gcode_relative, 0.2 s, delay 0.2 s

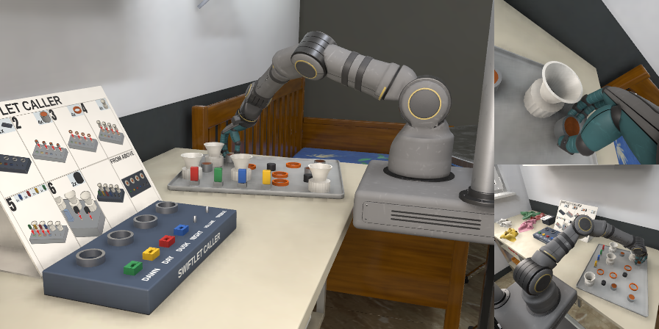R 599 -285 29, 0 0 -100, 86 -51 0, 29, tips 13 17 104, 20 57 106, 5 59 105. Base. Camera 67 1205 395, 30 -92 -24, -95 -31 1

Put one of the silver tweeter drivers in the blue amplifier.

G91 G1 X-0.3 Y-0.9 Z31.9 A0.0 B0.0 C0.0 S12.9
M100 (middle) 0.0 -1.5 0.1
